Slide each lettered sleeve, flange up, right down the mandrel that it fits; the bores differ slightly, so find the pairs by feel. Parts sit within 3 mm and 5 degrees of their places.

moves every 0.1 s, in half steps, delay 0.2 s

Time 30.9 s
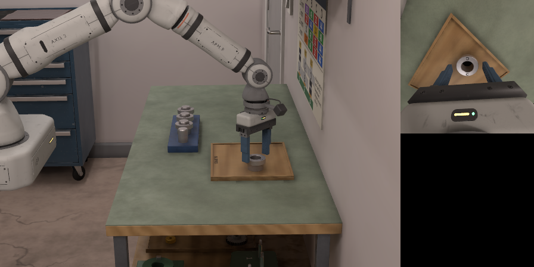C519 R534667673500600500430500429072e457558662

R500510500501500498460
R498504499500500500460
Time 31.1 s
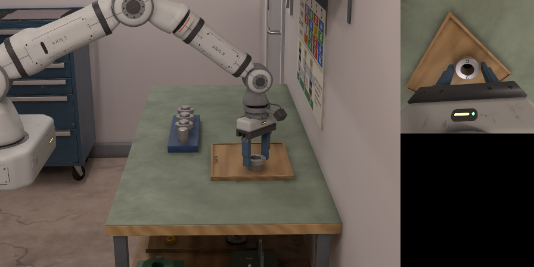C519 R534669673500600500430500429056e457560662

R498502499500500500490
R498502499500500500490
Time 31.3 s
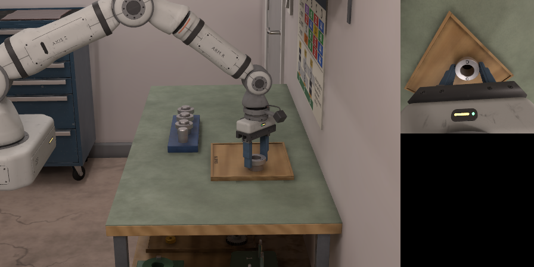C519 R534669673500600500430501429055e457560662

R498502499500500500490
hold
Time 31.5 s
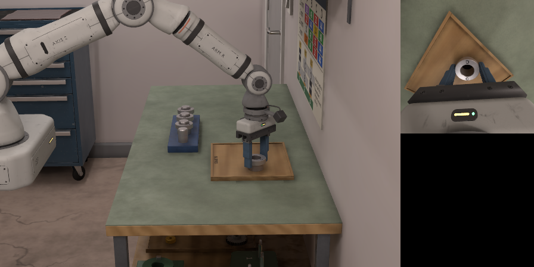C519 R534669673501600501430501429054e457560662

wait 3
R498482499
R498460499
R498428503
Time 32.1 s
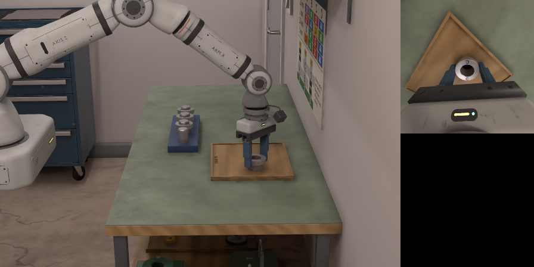C519 R534669673500600500430501429054e457560662

R489408510
R471410527
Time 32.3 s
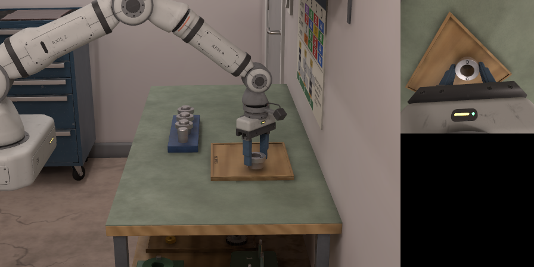C519 R534666673500600500430500429054e456557662

R449428547
R433458563
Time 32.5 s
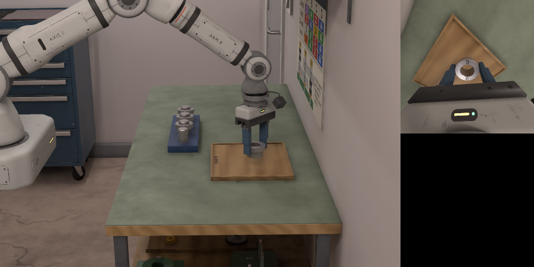C519 R533657673501600500430501429054e453552662

R425482570
R422496570
